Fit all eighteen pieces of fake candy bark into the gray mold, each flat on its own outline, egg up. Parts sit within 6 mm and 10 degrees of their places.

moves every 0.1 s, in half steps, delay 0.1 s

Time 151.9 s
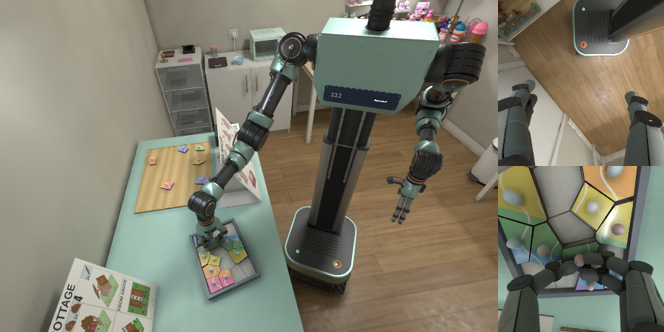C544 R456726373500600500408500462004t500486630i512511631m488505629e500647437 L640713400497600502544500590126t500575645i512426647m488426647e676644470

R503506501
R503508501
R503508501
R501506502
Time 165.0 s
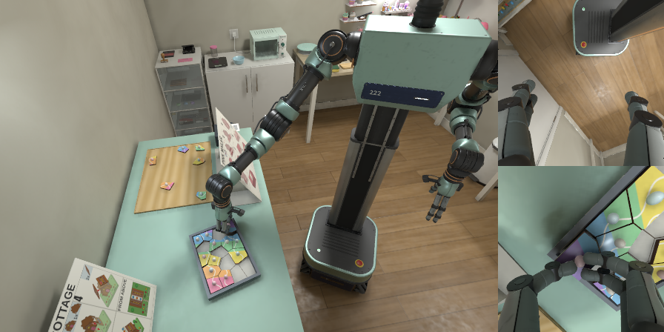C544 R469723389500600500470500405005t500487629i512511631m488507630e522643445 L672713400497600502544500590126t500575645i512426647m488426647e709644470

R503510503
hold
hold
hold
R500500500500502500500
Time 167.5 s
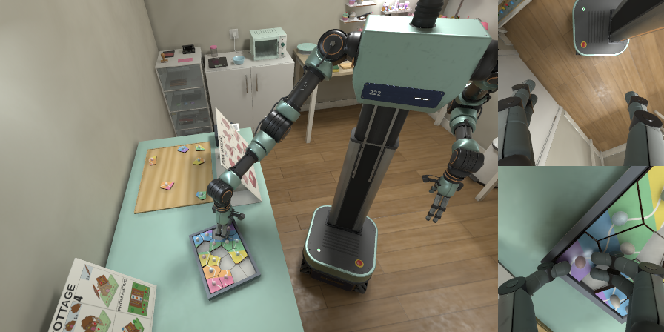C544 R469728389500600500469500405026t500478629i512521631m488520631e522642441 L672713400497600502544500590126t500575645i512426647m488426647e709644470

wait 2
R503496501
R503486501
R503470501
R491440495498514501500
R472406482498536501500
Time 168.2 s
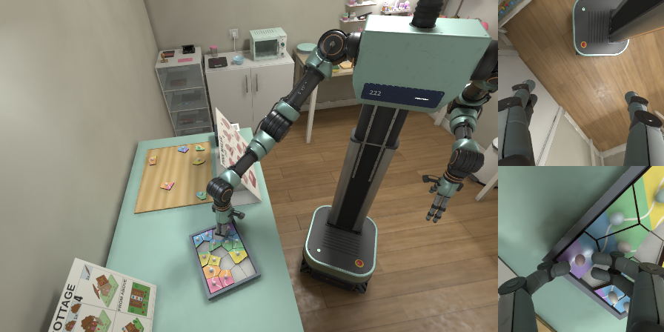C544 R469726389500600500469500405026t500478629i512521631m488521631e522642443 L672713400497600502544500590126t500575645i512426647m488426647e709644470

R458388470500552500500
R456396465500558500500
R466426473500546500500
R484464489500522500500
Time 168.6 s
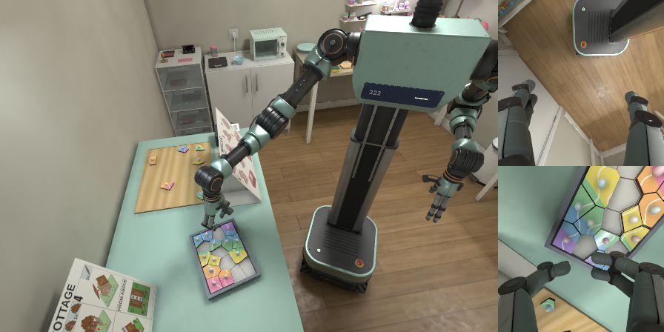C544 R462706383499600500441499419026t500478629i512521631m488521631e517636440 L672712400497600502544500590126t500575645i512426647m488426647e709644470

hold
R503498503500500500500
hold
hold
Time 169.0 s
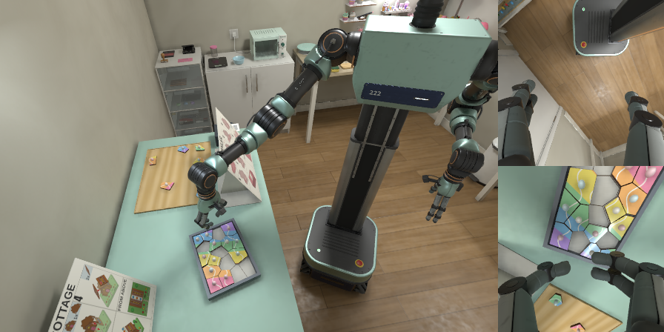C544 R460702382500600500433500425026t500478629i512521631m488521631e515634438 L672713400497600502544500590126t500575645i512426647m488426647e709644470

B499498499
B496490495
B492479489
B487466483
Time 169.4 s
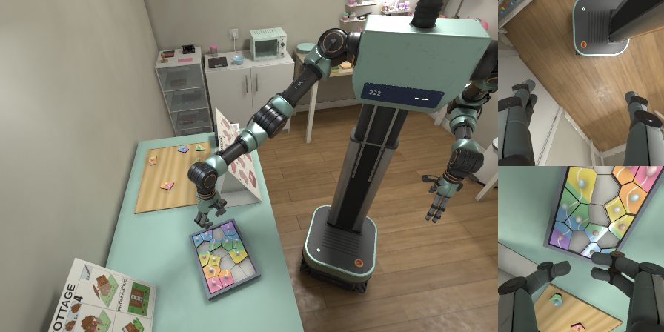C544 R459702382500600500433500426026t500478629i512521631m488521631e514634440 L672713400497600502544500590126t500575645i512426647m488426647e708644470

B483457479
R491502510 B479448474
B477442471
B476438468
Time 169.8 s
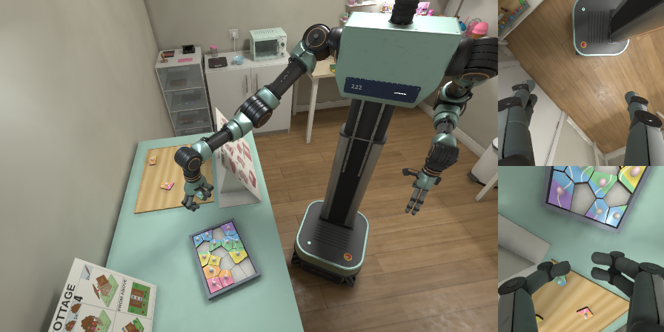C544 R441702406500600500429500430026t500478629i512521631m488521631e501634459 L655713411497600502550500587126t500575645i512426647m488426647e696644479

B475436468
B475437468
B475439468
B477444471
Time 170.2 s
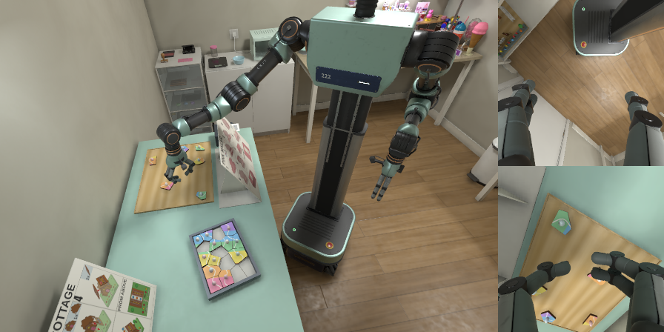C544 R417702444500600500423500436026t500478629i512521631m488521631e481634491 L630713429498600502557500582126t500575645i512426647m488426647e677644492

B479449474
B483457479
B488469484
B493480489
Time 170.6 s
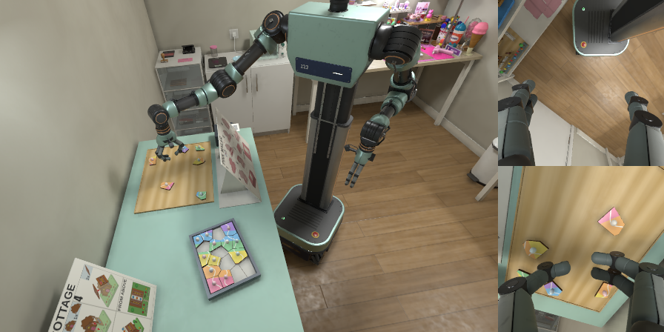C544 R399702477500600499418500443026t500478629i512521631m488521631e467634519 L610712446498600502563500577126t500575645i512426647m488426647e663644505

B497491495
hold
hold
hold
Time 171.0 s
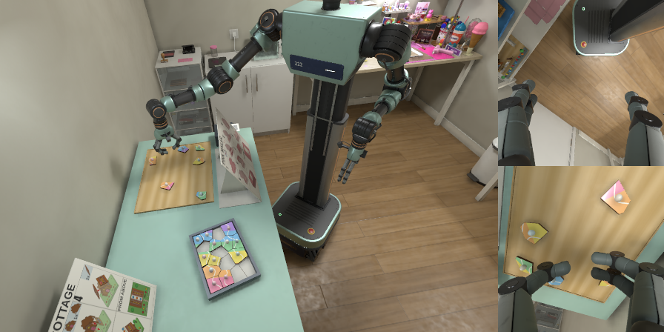C544 R396702485500600500417500444026t500478629i512521631m488521631e464634525 L606713450498600502565500576126t500575645i512426647m488426647e660644507

hold
hold
R502504514500506500500
R503508527500514500500
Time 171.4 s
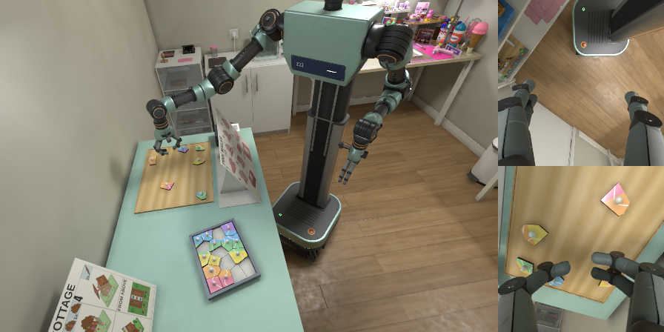C544 R396702484500600500417500444026t500478629i512521631m488521631e464634525 L606713449498600502565500576126t500575645i512426647m488426647e659644508

R506516548500524500500
R506522567500532500500
R504530588500540500500
R503536600500546500500
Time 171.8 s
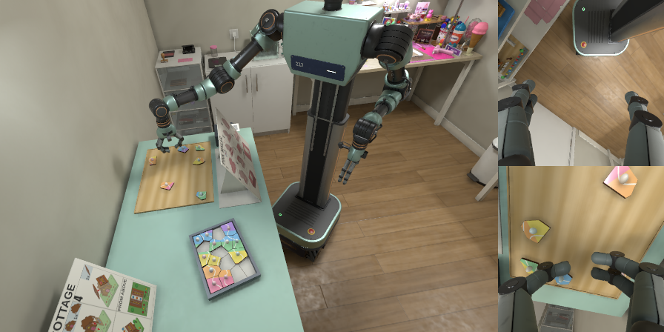C544 R397706493500600500410500457026t500478629i512521631m488521631e465637533 L606713449498600502565500576126t500575645i512426647m488426647e659644508

R504544603498550501500
R505548601500550500500
R506548587500542500500
R508546571500536500500
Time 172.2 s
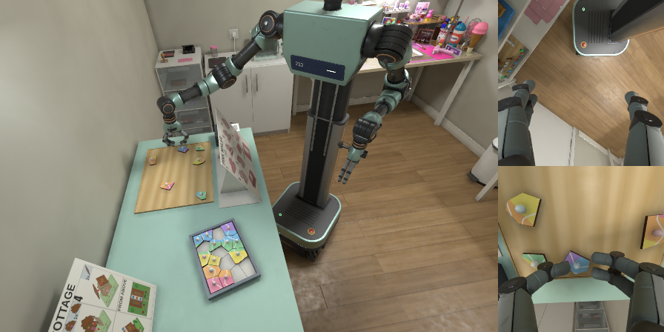C544 R397715514500600500400500490026t500478629i512521631m488521631e467639549 L606712450498600502565500576126t500575645i512426647m488426647e659644508

R506540552500528500500
R506528532500518500500
R504512514500508500500
hold
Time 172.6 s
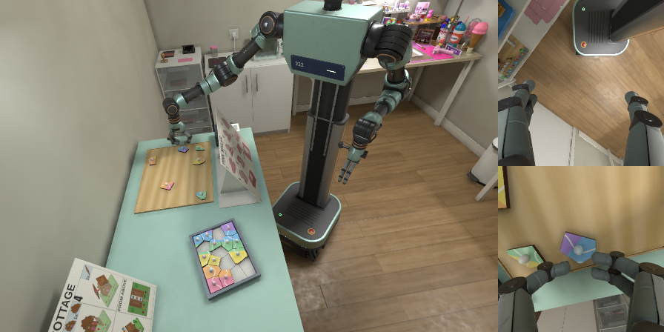C544 R398723525500600500401500511026t500478629i512521631m488521631e468639554 L606712450498600502565500576126t500575645i512426647m488426647e659644508

hold
hold
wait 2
R504496498
R503496497
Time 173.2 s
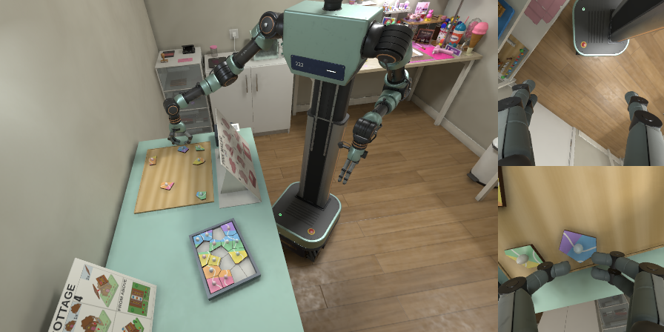C544 R398724526500600500401500512026t500478629i512521631m488521631e468639554 L606713450498600502565500576126t500575645i512426647m488426647e659644508

hold
hold
R503498501
R503500501t500506500i500495499m500496500
R503508497t500507500i500494499m500495500
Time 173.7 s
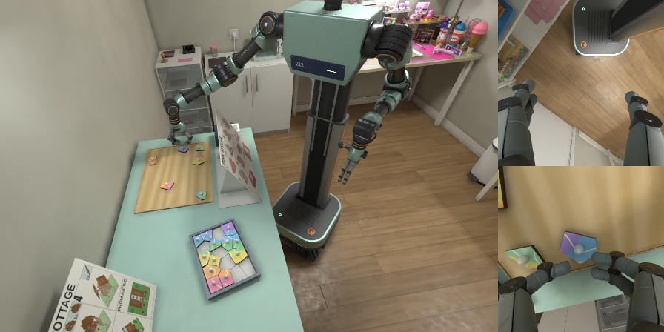C544 R398724525500600500401500512026t500478629i512521631m488521631e468639554 L606713450498600502565500576126t500575645i512426647m488426647e659644508

R504516489m500495500
R504522489i500495500m500495500
R502522495t500502500i500495500m500495500
R501514497t500502500i500495500m500495500
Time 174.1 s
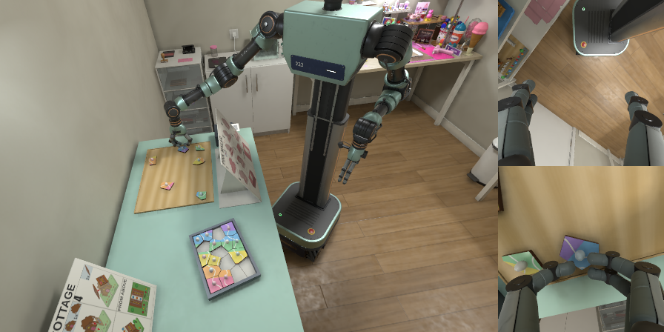C544 R398727524500600500401500512014t500484629i512516630m488515631e468640550 L606713450498600502565500576126t500575645i512426647m488426647e659644508

R502508499t500503500i500495500m500495500
Rt500504500i500495500m500495500
Rt500499500i500501500m500495500
Ri500501500m500495500
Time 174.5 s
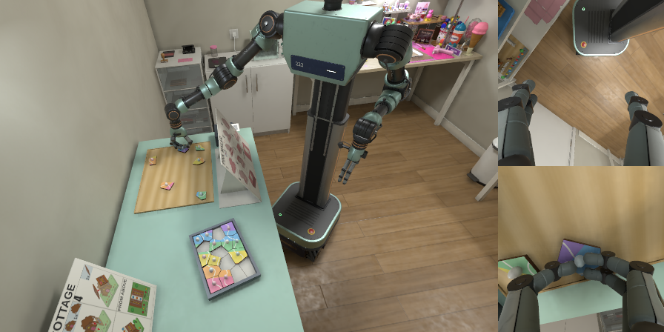C544 R398730523500600500401500512007t500486630i512511631m488510631e467639548 L606713450498600502565500576126t500575645i512426647m488426647e659644508

Rt500501499i500498499m500499499
Rt500504498i500496498m500499498
hold
R503496501
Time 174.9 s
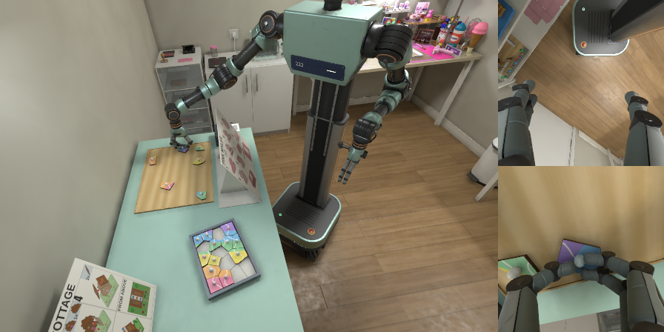C544 R398730524500600500401500512005t500486629i512511631m488506630e467640548 L606713450498600502565500576126t500575645i512426647m488426647e659644508

R503486501i500496499
R502470504500494500500
R492440517500474500500
R483418530498452501500
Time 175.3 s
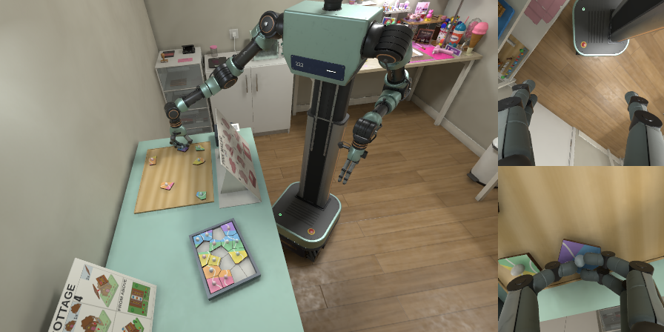C544 R398727524500600500401500510005t500487629i512511631m488506629e468640550 L606713449498600502565500576126t500575645i512426647m488426647e659644508

R476418539499440503500
R481442535500444500500
R488468523500464500500
hold
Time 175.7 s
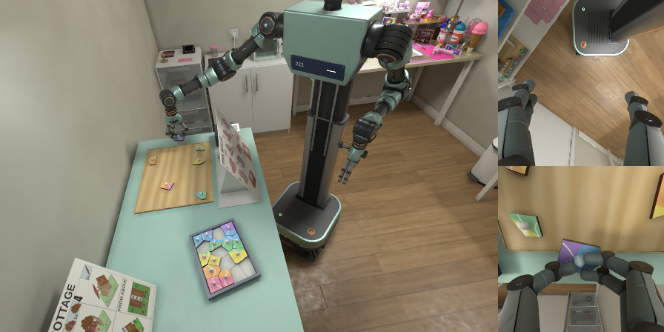C544 R394713530499600500403499474005t500487630i512511631m488506629e465634560 L606712450498600502565500576126t500575645i512426647m488426647e659644508

R502498499500498500500
hold
hold
hold
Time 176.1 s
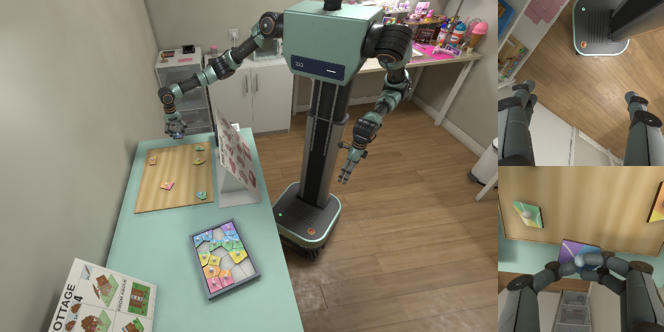C544 R393712531500600499405499468005t500487630i512511631m488506629e465634561 L606713450498600502565500576126t500575645i512426647m488426647e659644508

hold
R503498501 B501501502
B503503510
B505506520
B508509532
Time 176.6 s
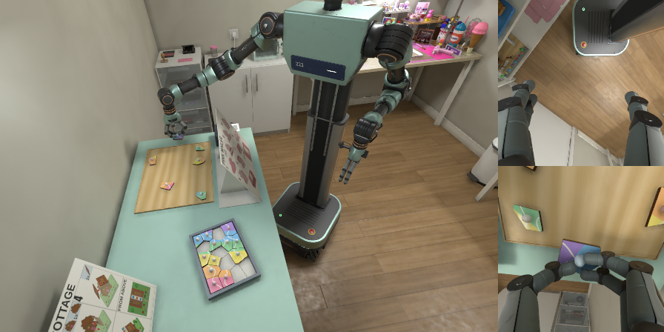C544 R393712528500600499406499467005t500487630i512511631m488506629e465634559 L608712449498600502563500577126t500575645i512426647m488426647e659644508

B511512543
B514514553
B515516560
B517518568
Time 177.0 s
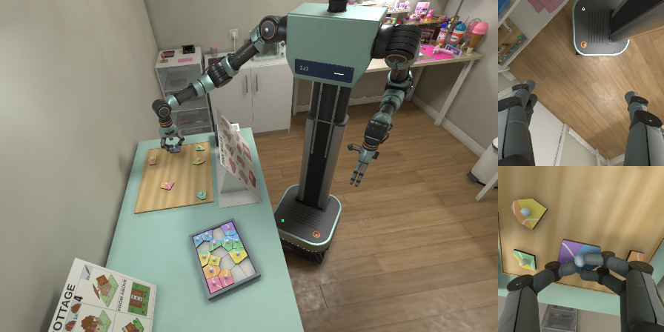C544 R395712496500600499411499455005t500487630i512511631m488506629e462634540 L618712446497600502553500585126t500575645i512426647m488426647e662644511

B518520573
B519522579
B520523583
B520523583
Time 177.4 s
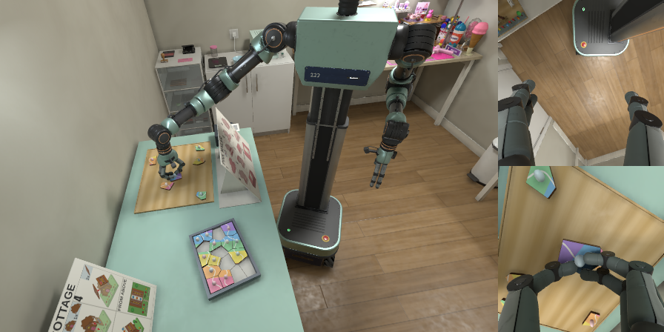C544 R407712445500600499423500437005t500487630i512511631m488506629e463634503 L636712444497600501534500594126t500575645i512426647m488426647e665644516

B520523584
B520523583
B519522579
B518520574
